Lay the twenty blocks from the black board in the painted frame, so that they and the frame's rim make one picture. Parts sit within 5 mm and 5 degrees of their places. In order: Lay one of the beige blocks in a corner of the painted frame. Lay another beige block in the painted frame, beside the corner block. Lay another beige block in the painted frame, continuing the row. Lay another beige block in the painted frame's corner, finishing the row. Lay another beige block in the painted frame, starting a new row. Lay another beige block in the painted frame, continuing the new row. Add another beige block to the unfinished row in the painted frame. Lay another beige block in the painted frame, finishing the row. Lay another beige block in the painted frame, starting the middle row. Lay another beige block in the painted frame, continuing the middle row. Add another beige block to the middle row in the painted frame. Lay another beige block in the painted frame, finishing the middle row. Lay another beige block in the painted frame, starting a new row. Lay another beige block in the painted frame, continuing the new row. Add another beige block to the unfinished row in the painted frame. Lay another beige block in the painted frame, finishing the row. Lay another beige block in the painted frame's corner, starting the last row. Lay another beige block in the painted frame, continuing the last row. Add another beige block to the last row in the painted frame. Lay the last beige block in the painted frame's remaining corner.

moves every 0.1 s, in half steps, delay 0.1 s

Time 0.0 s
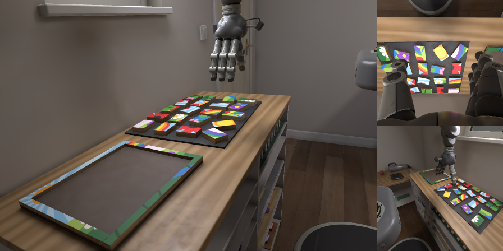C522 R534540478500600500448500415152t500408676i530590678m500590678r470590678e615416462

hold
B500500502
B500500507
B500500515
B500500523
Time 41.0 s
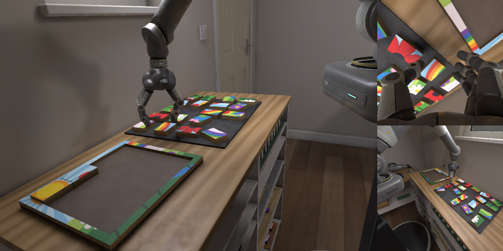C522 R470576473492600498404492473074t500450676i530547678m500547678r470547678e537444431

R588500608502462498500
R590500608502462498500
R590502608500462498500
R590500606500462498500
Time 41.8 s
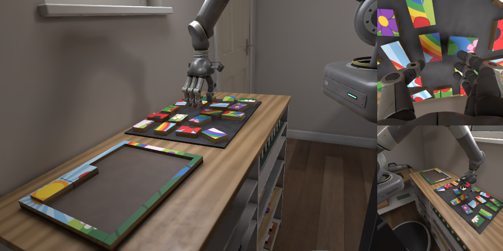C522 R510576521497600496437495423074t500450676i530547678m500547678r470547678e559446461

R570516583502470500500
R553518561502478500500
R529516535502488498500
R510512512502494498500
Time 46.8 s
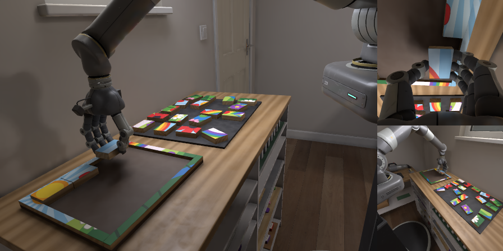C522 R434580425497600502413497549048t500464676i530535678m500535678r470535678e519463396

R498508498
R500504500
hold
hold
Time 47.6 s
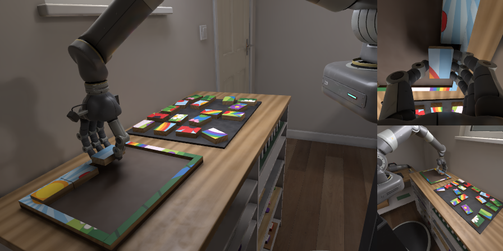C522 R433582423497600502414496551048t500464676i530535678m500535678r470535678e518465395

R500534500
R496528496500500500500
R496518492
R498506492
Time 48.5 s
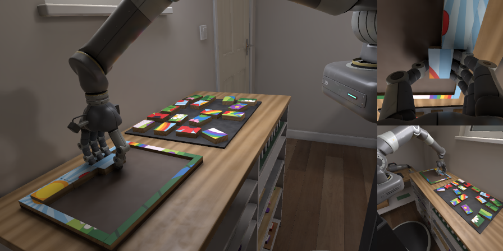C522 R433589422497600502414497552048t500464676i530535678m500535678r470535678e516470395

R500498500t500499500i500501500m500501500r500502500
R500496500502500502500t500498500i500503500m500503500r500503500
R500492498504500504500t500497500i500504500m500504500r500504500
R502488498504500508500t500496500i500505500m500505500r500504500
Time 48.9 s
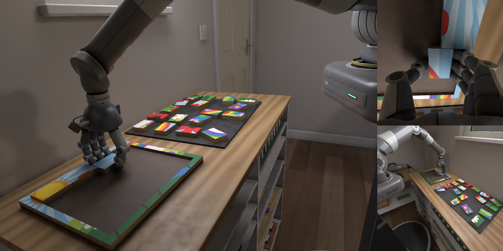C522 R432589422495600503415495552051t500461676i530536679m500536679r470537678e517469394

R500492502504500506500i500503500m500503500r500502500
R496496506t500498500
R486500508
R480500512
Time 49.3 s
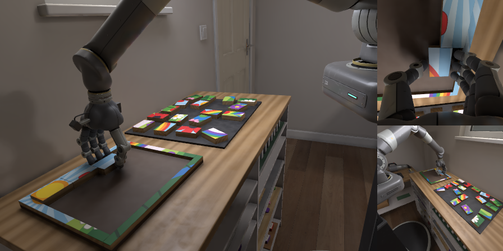C522 R432587422491599506415490551059t500458676i530541678m500541678r470540678e518466392

R478500516
R478500516
R484500510500500502500
R490500504
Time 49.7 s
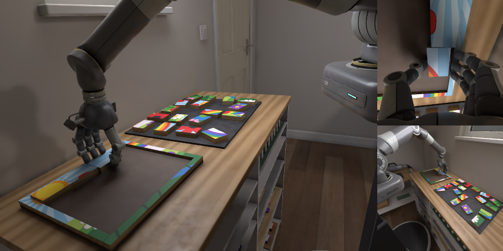C522 R427587425492599506415490551060t500457676i530541678m500541678r470540678e516471395

R496498502
hold
hold
hold
R500494500t500496500i500504500m500504500r500504500
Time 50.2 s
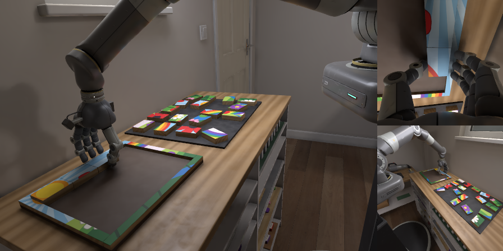C522 R426587426491599506415489551060t500457676i530541678m500541678r470540678e515471396

R500486500t500493500i500507500m500507500r500508500
R502470502500502500500r500507500
R504456504500506500500
R508454512500518498500
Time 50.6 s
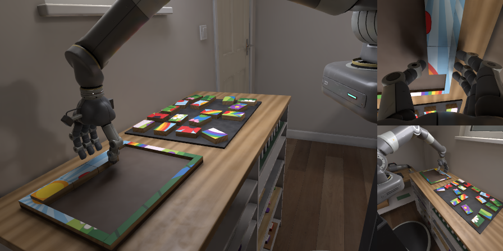C522 R426584426491599506415489552070t500452676i530546678m500546678r470546678e516469395

R516462520500534498500
R525480532498552498500
R531492541498564498500e504498488
R533500547500568498500e498506488
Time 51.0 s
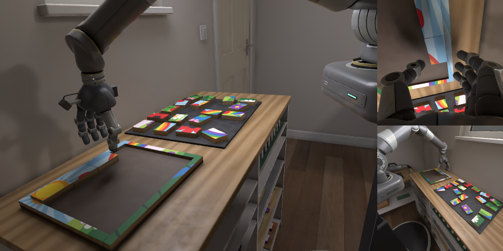C522 R430575431493600507431490572073t500451676i530547678m500547678r470547678e518465394

R533500547500570498500e498506492
R533500547498570500500e498506498
R535500547498570500500
R535500547498570500500
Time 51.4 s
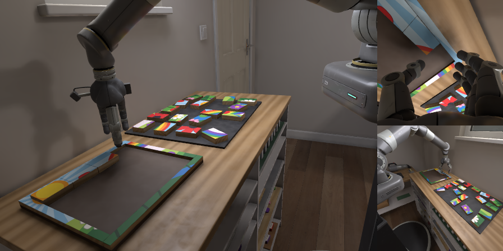C522 R437575441498600509478491597073t500451676i530547678m500547678r470547678e518466393

R533500545498570500500
R535502547500570498500
R535500549500570500500
R533500547498570502500
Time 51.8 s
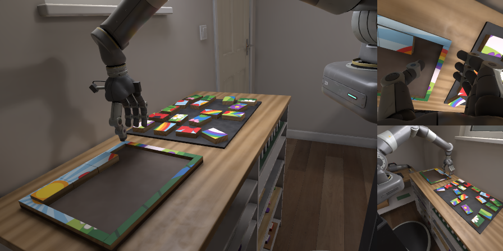C522 R445575451503600507532492594073t500451676i530547678m500547678r470547678e517468394

R535500547498570500500
R535500547500570500500
R533500547500570500500
R533498547500570502500
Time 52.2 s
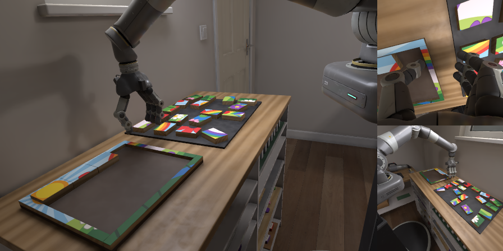C522 R453576462505600504577494564073t500451676i530547678m500547678r470547678e516469396

R535500547500570502500
R535502547500570500500
R535504545500570500500e492522512
R535508547500570502500e492524512
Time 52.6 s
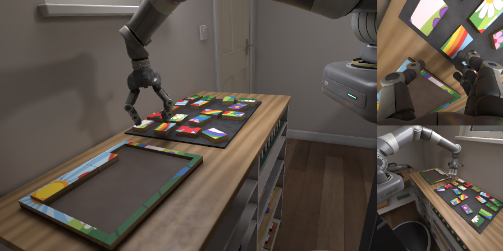C522 R460575472505600501599495514073t500451676i530547678m500547678r470547678e515472400

R533512545500566502500
R527516537500554502500
R521518526502542500500
R512516516502524500500
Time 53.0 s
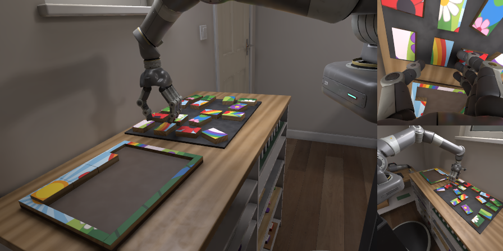C522 R467578481503600498594496465073t500451676i530547678m500547678r470547678e513477403

R506514506500508500500
R502508502500502500500
R500504500
hold
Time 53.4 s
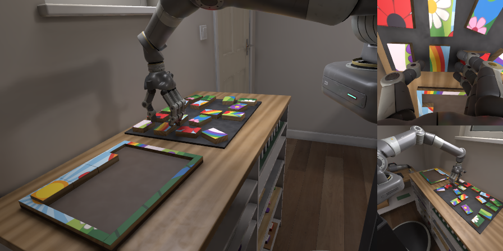C522 R469581484503600498589496454073t500451676i530547678m500547678r470547678e513480404

hold
hold
R500506500t500504500i500496500m500496500r500496500
R498514500t500505500i500495500m500495500r500495500
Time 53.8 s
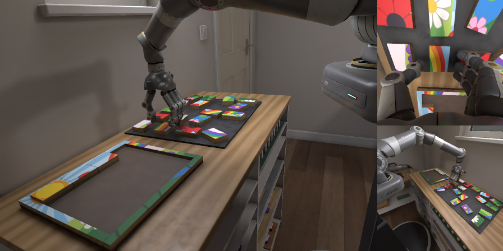C522 R469581484503600498589496454073t500451676i530547678m500547678r470547678e513480403

R498526500500498500500t500505500i500495500m500495500r500495500
R500536498t500505500i500495500m500495500r500495500
R500530498t500505500i500495500m500495500r500495500
R500518500t500505500i500494500m500494500r500495500
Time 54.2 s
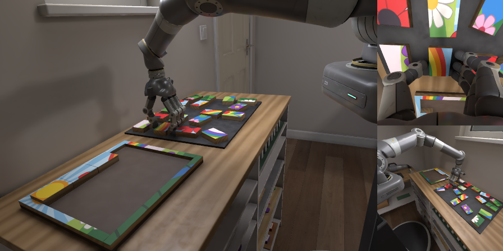C522 R469588483504600498589496455061t500456676i530541679m500541678r470541678e512483404

Rt500505500i500494500m500494500r500495500
Rt500505500i500494500m500494500r500495500
Rt500505500i500494500m500494500r500495500
Rt500500499i500499500m500499500r500494500
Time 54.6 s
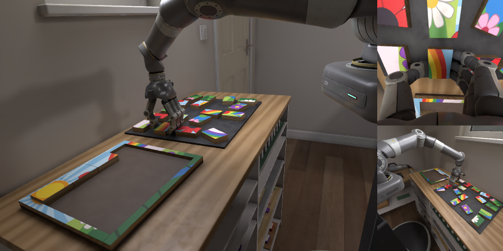C522 R469589483503600498589496455051t500461676i530535679m500535679r470535678e512484404

R500500500t500505499i500497499m500497499r500498499
Rt500515496i500492498m500493498r500494498
Rt500525493i500488497m500488497r500490497
R500492500t500526492i500487496m500487496r500488497
R500482500i500486496
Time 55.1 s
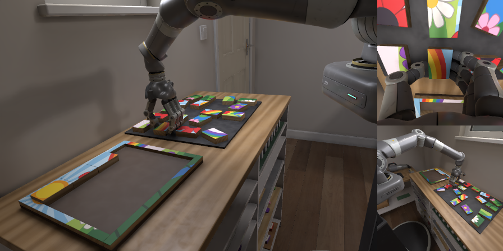C522 R469589483503600498589496455048t500462675i530534678m500534678r470534678e512484404

R500462500
R500446498500496500500m500487497
R496446494500486500500i500487497
R492456486500474500500
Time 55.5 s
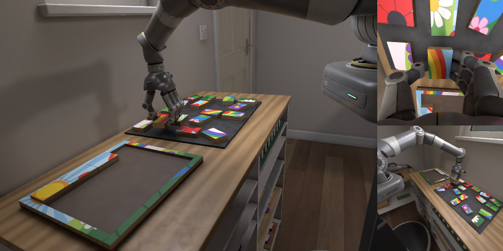C522 R469580483503600499590497458048t500462675i530533678m500534678r470534678e513479403

R486474478500454500500
R481490470500438500500
R481498466500432498500
R479500466500430498500e506484486
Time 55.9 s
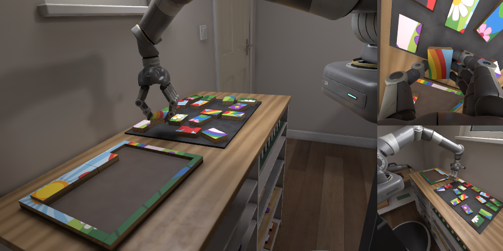C522 R465575478503600500600497495048t500462675i530533678m500534678r470534678e515473401

R479500466500430500500e506484486
R479500464500430500500
R481500466500428500500
R481498466500428500500
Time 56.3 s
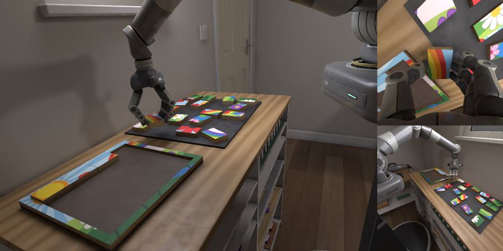C522 R461576470504600502588496548048t500462675i530533678m500534678r470534678e516469399

R481500466500430500500
R479500464500430500500
R481500466498428500500
R481498466498428500500
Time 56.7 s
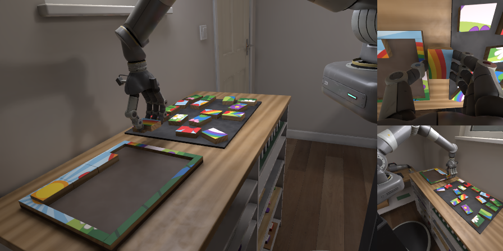C522 R456576462502600504549496587048t500462675i530533678m500534678r470534678e518464398

R481498466500430500500
R479498466500430500500
R481500466500428500500
R481500468500428500500
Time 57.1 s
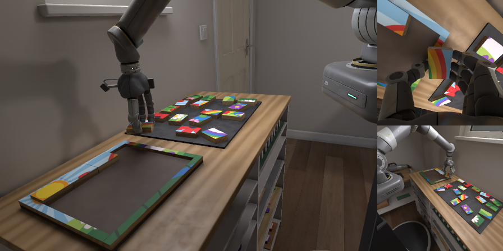C522 R452576454500600504495496600048t500462675i530533678m500534678r470534678e520460399

R481500466498430500500
R479502466498430500500
R479506466500430502500e500498506
R481512468500432502500
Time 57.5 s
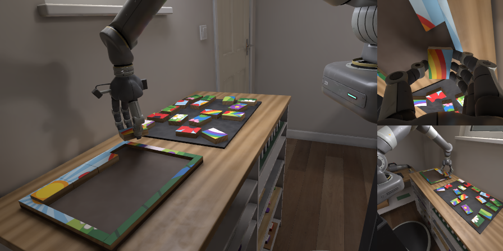C522 R447576447498600503443496582048t500462675i530533678m500534678r470534678e522457401

R485516472500442500500
R488516480500456500500
R494516490500476500500
R498512494500490500500
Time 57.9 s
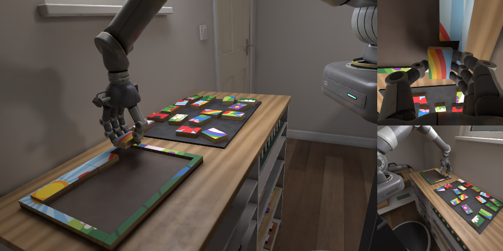C522 R444579442497600502417496555048t500462675i530533678m500534678r470534678e521458403

R500508498
R500504500
hold
R500500500
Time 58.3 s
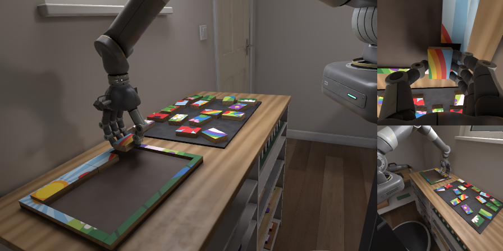C522 R444581441497600502414496552048t500462675i530533678m500534678r470534678e521459403

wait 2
R498506500
R496512500498498500500
R496518500
R498518500
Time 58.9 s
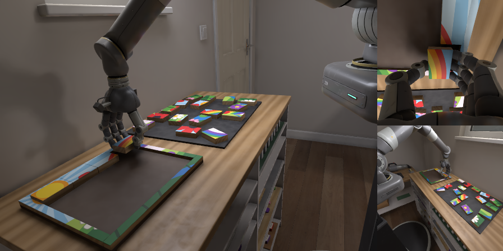C522 R443583441497600502414497551048t500462675i530533678m500534678r470534678e520460404

R498512496
R496504492
R496500494
R498502496
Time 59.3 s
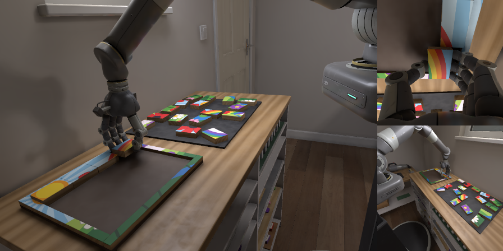C522 R442585440497600501414497551048t500462675i530533678m500534678r470534678e519462404

R500510498
R500518498
R500518500
R500512500
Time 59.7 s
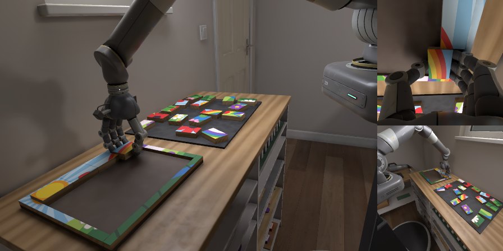C522 R442588440497600502414497551048t500462675i530533678m500534678r470534678e519463404

hold
hold
R500500500502500502500t500519495i500490498m500490498r500491498
R500500500504500504500t500506499i500496500m500497500r500497500
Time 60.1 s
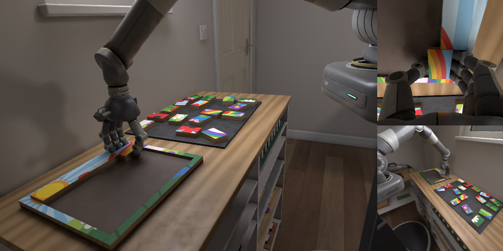C522 R442589440497600502414496551048t500462675i530533678m500534678r470534678e518464404

R500498500t500499500i500501500m500501500r500501500
R500496500t500498500i500502500m500502500r500502500
R502492498502500504500t500497500i500503500m500503500r500503500
R502488498504500508500t500497500i500503500m500503500r500503500
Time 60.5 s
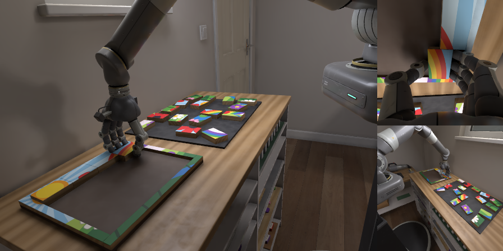C522 R442589440495600503414494551052t500460676i530536679m500536678r470536678e519463403

R500490500504500506500
R496496504502500504500t500499500i500503500m500503500r500503500
R488500508
R482500512
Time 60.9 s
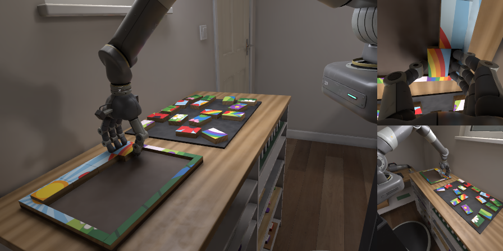C522 R442587440490599505415489551058t500458676i530539678m500539678r470539678e520460401

R478500514
R478500514
R486500510
R492500504
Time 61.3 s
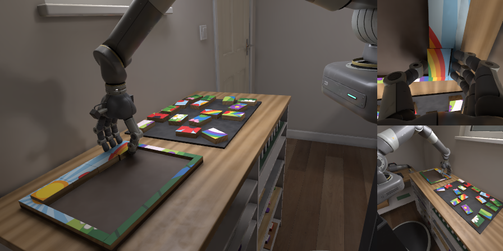C522 R437587442491599505415489551058t500458676i530540678m500540678r470540678e519464404

R496500502
hold
hold
hold
R500494500t500492501i500508500m500508500r500508500
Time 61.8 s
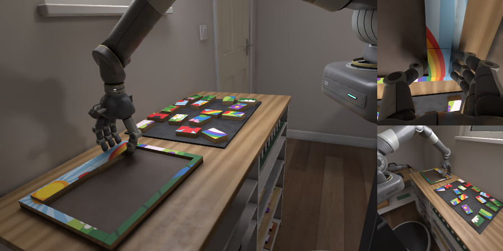C522 R436587443490599505415489551058t500458676i530540678m500540678r470540678e518465404

R500486500t500492500
R502470502r500506500
R504456506500506500500t500497500
R514454520500518498500
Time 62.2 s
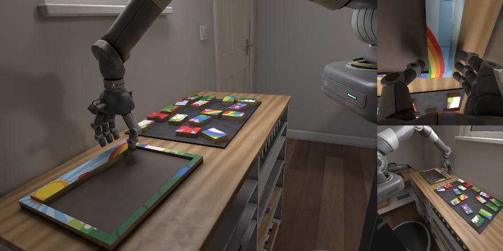C522 R436582443490599505415489551073t500451676i530547678m500547678r470547678e519463404

R525464538500534498500
R535478561500550498500
R545492575498562498500
R548498581498568500500
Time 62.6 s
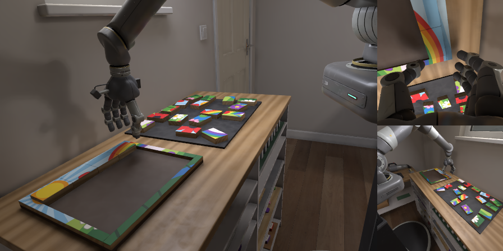C522 R443575454493599508435490575074t500450676i530547678m500547678r470547678e521458404

R550500583498570500500
R552500581498570498500
R550502581500570498500e492520516
R548502581500570500500e490522518
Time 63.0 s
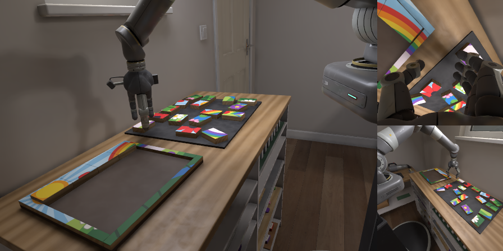C522 R453575470498600508476492597074t500450676i530547678m500547678r470547678e521459408

R550500583498568500500
R552498585498568500500
R550500583500570500500
R550500581500570500500
